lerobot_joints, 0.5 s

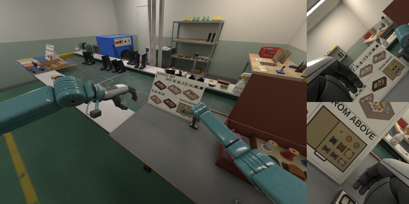R joints 47 21 -36 69 6 -80 64, 612 -290 46, 0 0 -100, 77 -64 0, 45, tips 15 17 124, 21 77 126, 4 77 126. L joints 77 55 -67 121 60 -46 29, 500 109 304, 31 -28 -91, -66 62 -42, 41, tips 15 -19 124, 21 -75 125, 4 -75 125. Torso joints 392. Base. Head 0 37. Camera 129 0 591, 80 0 -60, 0 -100 0
{"right_j1.pos": 47.1, "right_j2.pos": 20.7, "right_j3.pos": -36.4, "right_j4.pos": 69.5, "right_j5.pos": 5.5, "right_j6.pos": -80.5, "right_j7.pos": 63.6, "right_grip.pos": 47, "right_thumb_x.pos": 15.1, "right_thumb_y.pos": 16.6, "right_thumb_z.pos": 124.2, "right_index_x.pos": 20.9, "right_index_y.pos": 77.1, "right_index_z.pos": 125.8, "right_middle_x.pos": 3.8, "right_middle_y.pos": 77.1, "right_middle_z.pos": 125.5, "left_j1.pos": 77.5, "left_j2.pos": 54.6, "left_j3.pos": -66.9, "left_j4.pos": 121.0, "left_j5.pos": 60.0, "left_j6.pos": -46.1, "left_j7.pos": 29.3, "left_grip.pos": 43, "left_thumb_x.pos": 15.3, "left_thumb_y.pos": -18.8, "left_thumb_z.pos": 124.1, "left_index_x.pos": 21.0, "left_index_y.pos": -75.0, "left_index_z.pos": 125.3, "left_middle_x.pos": 4.3, "left_middle_y.pos": -75.2, "left_middle_z.pos": 125.2, "t1.pos": 392.0, "forward.pos": 0.0, "left.pos": 0.0, "turn_left.pos": 0.0, "pan.pos": 0.1, "tilt.pos": 37.2}

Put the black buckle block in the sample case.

{"right_j1.pos": 46.4, "right_j2.pos": 20.1, "right_j3.pos": -36.7, "right_j4.pos": 67.5, "right_j5.pos": 4.5, "right_j6.pos": -78.4, "right_j7.pos": 64.5, "right_grip.pos": 48, "right_thumb_x.pos": 15.2, "right_thumb_y.pos": 16.3, "right_thumb_z.pos": 124.2, "right_index_x.pos": 20.9, "right_index_y.pos": 76.1, "right_index_z.pos": 125.8, "right_middle_x.pos": 3.8, "right_middle_y.pos": 77.2, "right_middle_z.pos": 125.5, "left_j1.pos": 77.5, "left_j2.pos": 54.6, "left_j3.pos": -66.9, "left_j4.pos": 121.0, "left_j5.pos": 60.0, "left_j6.pos": -46.1, "left_j7.pos": 29.3, "left_grip.pos": 43, "left_thumb_x.pos": 15.6, "left_thumb_y.pos": -19.5, "left_thumb_z.pos": 124.1, "left_index_x.pos": 21.0, "left_index_y.pos": -74.5, "left_index_z.pos": 125.3, "left_middle_x.pos": 4.4, "left_middle_y.pos": -75.3, "left_middle_z.pos": 125.2, "t1.pos": 392.0, "forward.pos": 0.1, "left.pos": -0.1, "turn_left.pos": 0.0, "pan.pos": 0.2, "tilt.pos": 37.1}
